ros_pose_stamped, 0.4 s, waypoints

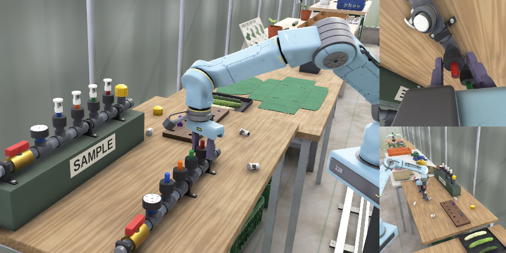R 656 -91 82, 0 0 -100, -39 92 0, 42. Base. Camera 1078 882 571, -35 -86 -37, -93 36 5
pose: {position: {x: 0.6562, y: -0.0906, z: 0.0816}, orientation: {x: -0.198, y: 0.980, z: 0.002, w: 0.001}}
gripper: {position: 0.0417}
base: {forward: 0.0000, left: 0.0000, turn_left: 0.000}

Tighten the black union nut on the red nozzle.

pose: {position: {x: 0.6601, y: -0.0861, z: 0.0822}, orientation: {x: -0.340, y: 0.941, z: 0.002, w: 0.001}}
base: {forward: -0.0001, left: -0.0001, turn_left: 0.000}
